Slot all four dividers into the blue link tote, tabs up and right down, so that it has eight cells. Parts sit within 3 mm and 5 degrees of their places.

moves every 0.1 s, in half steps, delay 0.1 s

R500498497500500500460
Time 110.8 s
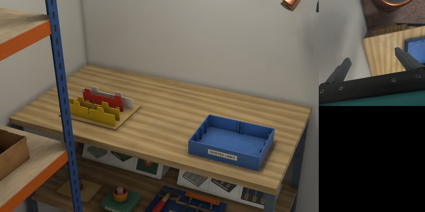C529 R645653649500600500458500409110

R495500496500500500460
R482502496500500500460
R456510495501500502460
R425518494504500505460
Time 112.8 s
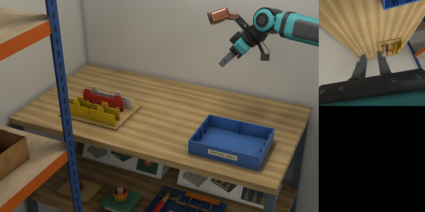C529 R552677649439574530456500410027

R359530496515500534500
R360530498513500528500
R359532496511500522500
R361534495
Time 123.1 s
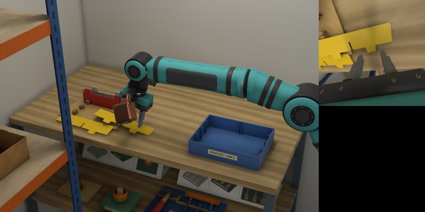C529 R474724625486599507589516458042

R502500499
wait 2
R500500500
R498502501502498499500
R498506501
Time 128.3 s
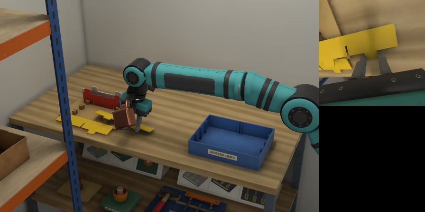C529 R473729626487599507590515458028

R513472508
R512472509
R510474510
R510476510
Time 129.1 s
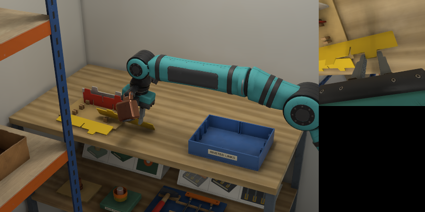C529 R476723629486599507590516458028

hold
R502498499500500500497
R502498499500500500496
R502498499500500500509
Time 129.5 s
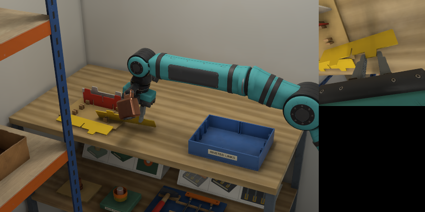C529 R476722630486599507590516458026

R502498499500500500497
R502498499500500500509
hold
hold
R503496498500500500490
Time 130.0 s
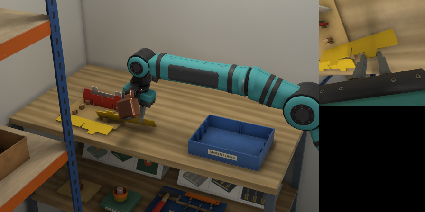C529 R476722630486599508590516458026

hold
hold
hold
hold
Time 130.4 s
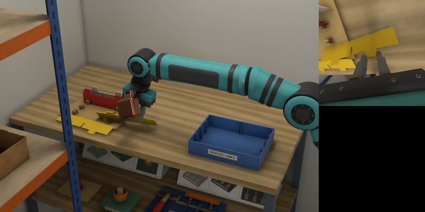C529 R476722630486599508589516458025

R502488499
R502474499
R502456499
R503446500
R503450500500500500490
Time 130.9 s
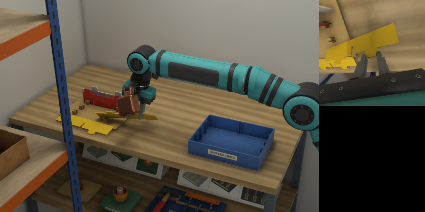C529 R476718630486599508589516458024

R502462499
hold
R502490499500500500490
R502496499
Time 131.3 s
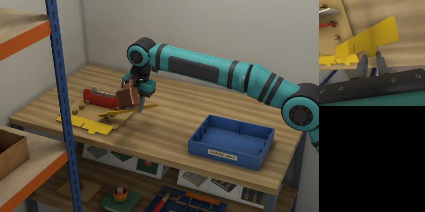C529 R476712630486599508589516458021

hold
hold
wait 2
R513500498499498498508
R526502498
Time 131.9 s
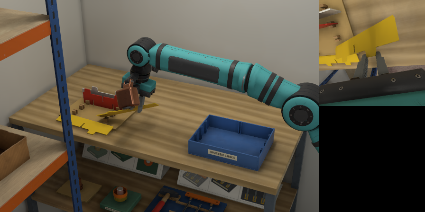C529 R476712630486599508589516458021

R548506494
R562512493499500498508
R569522485
R569530478
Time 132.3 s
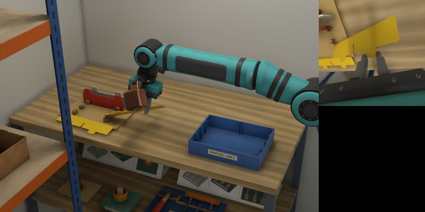C529 R484714629486599508590516458022

R565538471498500497500
R565544466496500491508
R562546466492500486497
R559546465490500483500
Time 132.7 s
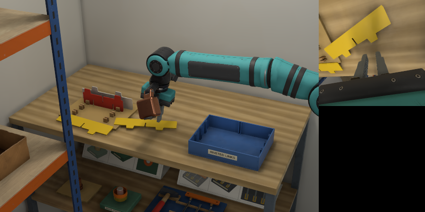C529 R496722624490599506590511458017

R542534476492500486497
R524516485
R508504494498500497497
R503498498499500498500
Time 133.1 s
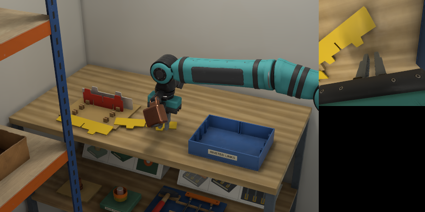C529 R501726621496600502591505458010

R502496499500500500497
R502496499
R500496500500498500537
R497498510500492500500
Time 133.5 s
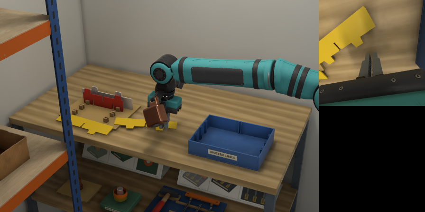C529 R501726621496600502591504458005

R493500520502482499500
R490500530503468500500
R488502537503460500500
R487504540503456500500
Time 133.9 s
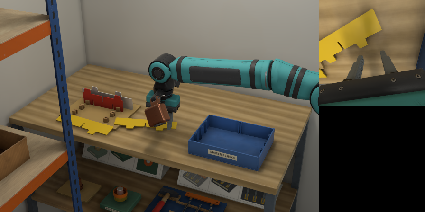C529 R500727624496600502595504469042

R488512537504462499500
R491518524502474499500
R495518514502488499500
hold
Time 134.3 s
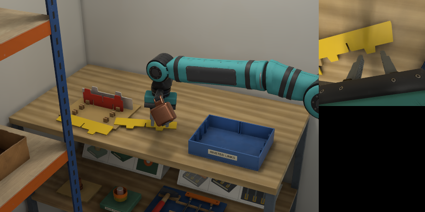C529 R498729630496600503599504489042

hold
hold
hold
R500500500
R500504500501500502500
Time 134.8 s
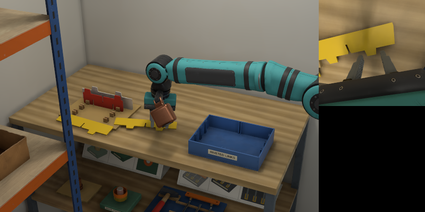C529 R497730631496600503599504490042

R498508501
R500510500
R500508500
R502508499
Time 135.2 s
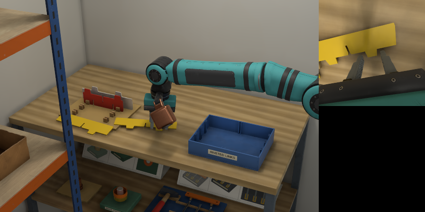C529 R497732631496600503599505490042

R502508499
R502506499
R502504499
R502502499
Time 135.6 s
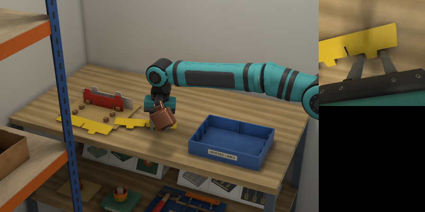C529 R497734631496600503599505490042

R502502499
hold
R502502499
hold
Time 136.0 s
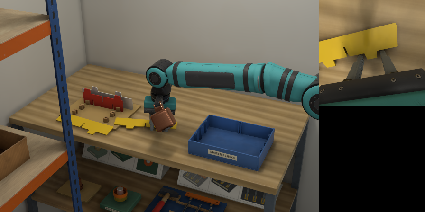C529 R497735631496600503599505490042

R502502499
R502498499
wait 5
R502498499500500500460
R502498499500500500460
R502496499500500500472
hold
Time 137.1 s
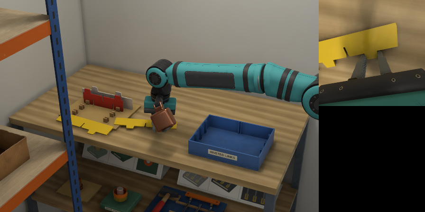C529 R497735631496600503599505490028

R502494499
R502488499
R502480499
R501476502
R501476502
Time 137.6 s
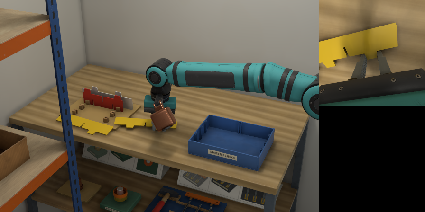C529 R497733631496600503599504490027

hold
R503490500
hold
hold
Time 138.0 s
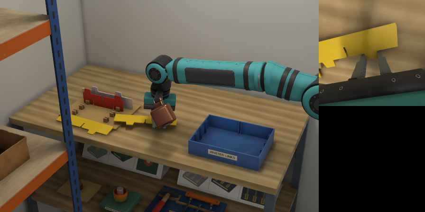C529 R497731632496600503599504490027

hold
R502498499500500500508
hold
hold
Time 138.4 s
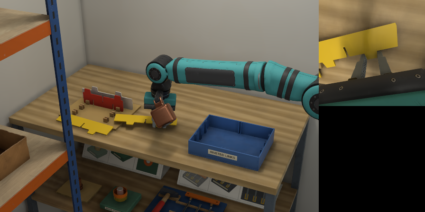C529 R497731632496600503599504490028

hold
hold
R500496497501500502509
hold
hold
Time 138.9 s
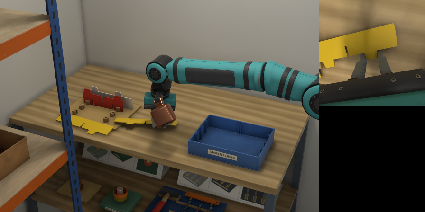C529 R497731632496600503599505490028

hold
hold
R502488503
R503480508499500498500
R506474511
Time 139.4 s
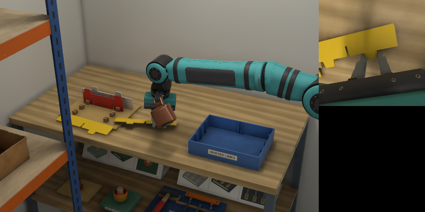C529 R497730632495600504599505490028

R504476512
R504476512
R505476514
R504476515
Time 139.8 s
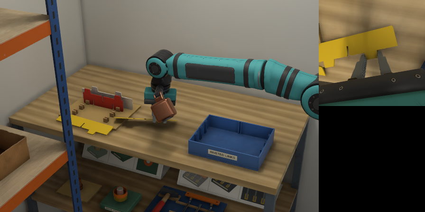C529 R498726634496600503599504490028

R505478516
hold
hold
hold
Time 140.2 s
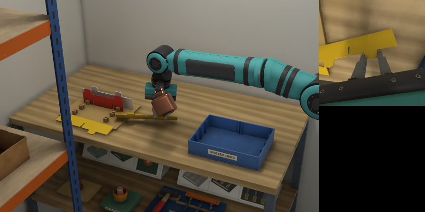C529 R498724636496600503599504490028

R502496499
hold
hold
R502496499500500500490
hold
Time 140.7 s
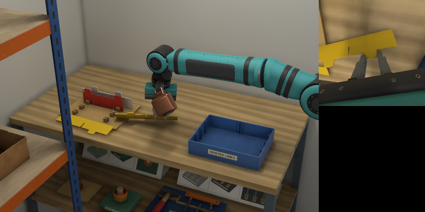C529 R498723637496600503599504490028

hold
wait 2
R500486497
R500472497
R503444498
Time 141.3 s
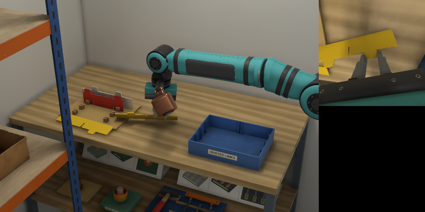C529 R498723637496600503599504490027

R508418497
R521398492498502501500
R537392482496504501500
R564408472488506501500
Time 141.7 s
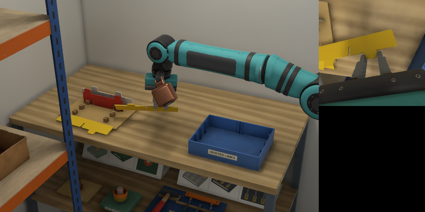C529 R499712636496600503599504490027

R587432459481510502500
R607462452472514503500
R616480445464518505500
R621490444459520506500
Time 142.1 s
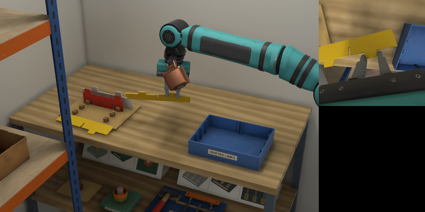C529 R514699629494599491598504483027

R622494443458522507500
R622494443459520509500
R622494443460520510500
R622494443460520513500
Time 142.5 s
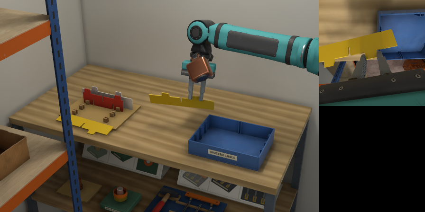C529 R532699621489595472596503471027

R622494443460520513500
R622492443462520513500
R619494445465518514500
R616498448474514512500
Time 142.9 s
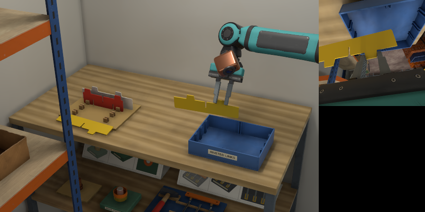C529 R552698612477585452592502460027

R609504452482510509500
R591516461
R569526473
R541530484499500498500
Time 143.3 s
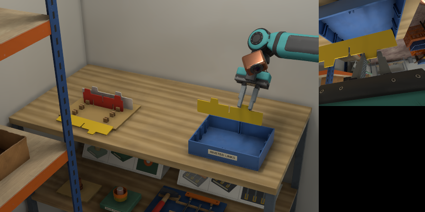C529 R571699604468576444588503453027

R521526492
hold
R502506496
hold
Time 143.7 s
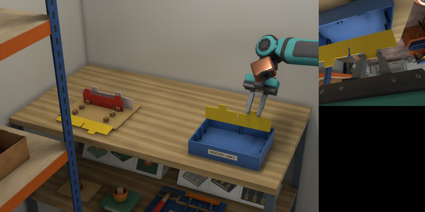C529 R576704602469576443588502453027

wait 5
R500498497
hold
hold
R502500499
R503504500
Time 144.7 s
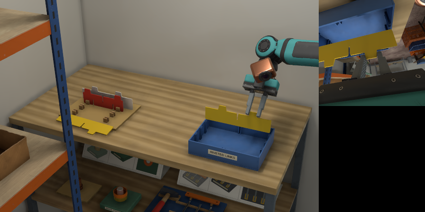C529 R576704602469576444588502453027

R501508502
R501510502
R502512499
R502512499
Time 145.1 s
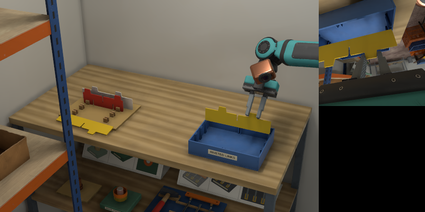C529 R576706602469576444588502453027

R502512496
R500512497
R500512497
R502512499
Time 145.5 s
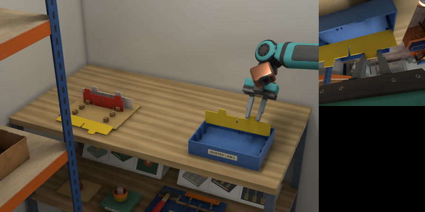C529 R576708602469576444588502453027

R502512499
R502512499
R500512497
R500512497
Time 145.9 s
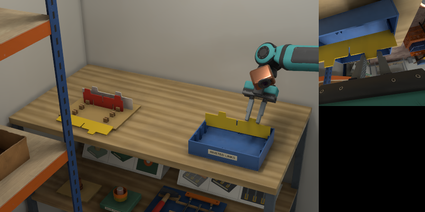C529 R576711602469576444588502453027

R502512496
R502512496
R500512497
R500512497
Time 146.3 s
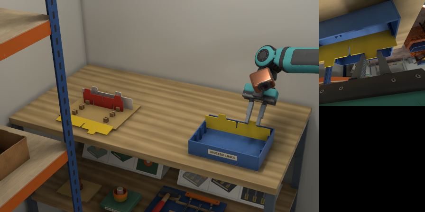C529 R576713602469576444588502453027

R502512499
R502512499
R502512499
R500512497
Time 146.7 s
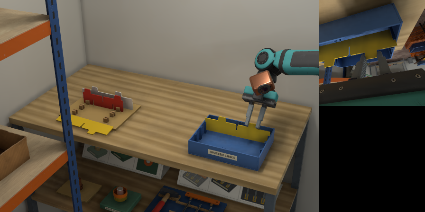C529 R576716602469576444588502453027

R500512497
R500512497
R500512497
R500512497
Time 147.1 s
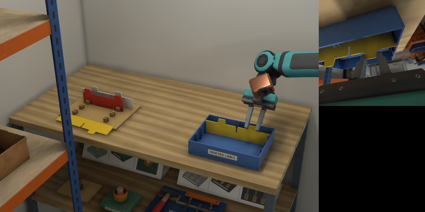C529 R576718602469576444588502453027

R500510497
hold
R500506497
R500498497
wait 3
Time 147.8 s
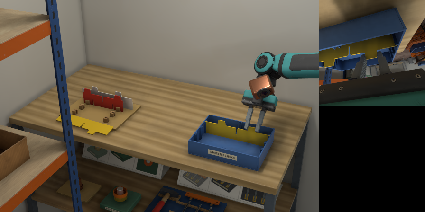C529 R576719602468576444588502453027

hold
hold
R500498497500500500511
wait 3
R503494498
R503484498
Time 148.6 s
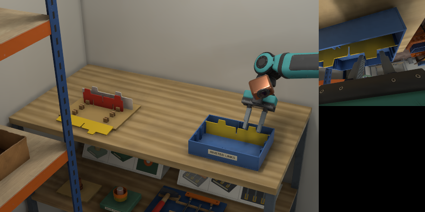C529 R576719602469576444588502453038

R500472497
R490456500
R475448504
R441452512500504503500
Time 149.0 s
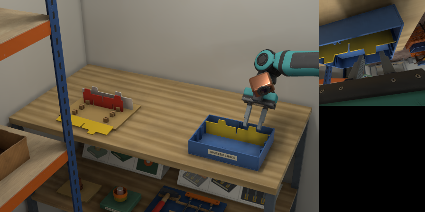C529 R575715602469576444588502453038

R410466518500508503500
R382482524500516503500
R369490529501524502525
R365494530501534504500
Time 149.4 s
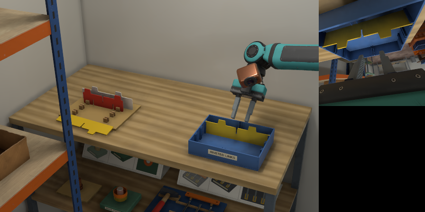C529 R563709605466576445586502450038

R363494531502542506500
R366494531502546506500
R369496532502548506500
R371496532504548505500
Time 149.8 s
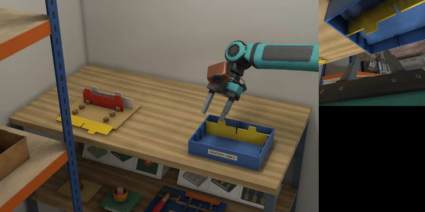C529 R540709611454576454574503433063

R371496532505550506500
R371496532505550506500
R371496532505550506500
R373496534505548506500
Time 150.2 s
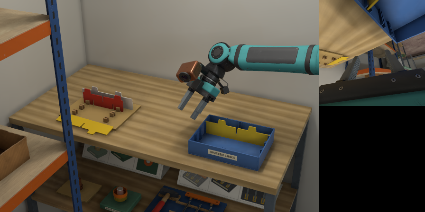C529 R518709616442576470552506415063

R375496534505548506500
R375494534506548505500
R377494536505550504500
R375494534505550504500
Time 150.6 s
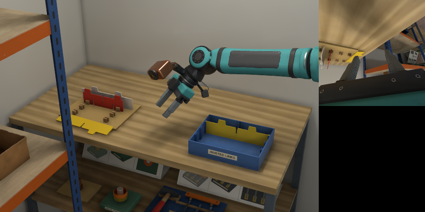C529 R496709622435575488527508404063

R377496536505550504500
R378496534505548504500
R378496534507548502500
R378494534507548502500
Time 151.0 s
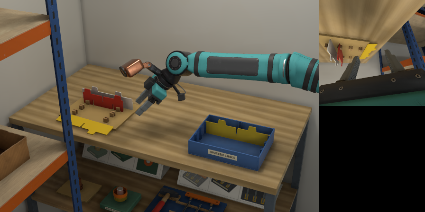C529 R475709628434575508499510401063

R378494534507548502500
R377494536507548502500
R375496534507544502500
R375504534507538502500
